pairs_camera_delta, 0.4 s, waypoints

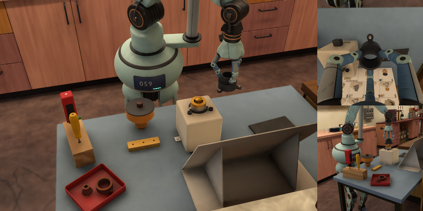R 261 -112 1246, 3 80 61, 95 16 -26, 45, tips 0 -30 146, 27 16 146, -27 16 146. Base. Camera 886, -3 -79 -61

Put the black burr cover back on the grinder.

position x=-96 y=+13 z=-96 rotation rx=+0.1 ry=-0.1 rz=+0.2 grip=-15 thumb thumb_x=+0 thumb_y=+17 thumb_z=-6 index index_x=-21 index_y=-11 index_z=-9 middle middle_x=+22 middle_y=-13 middle_z=-10 | base forward=+0 left=+0 turn_left=+0.0
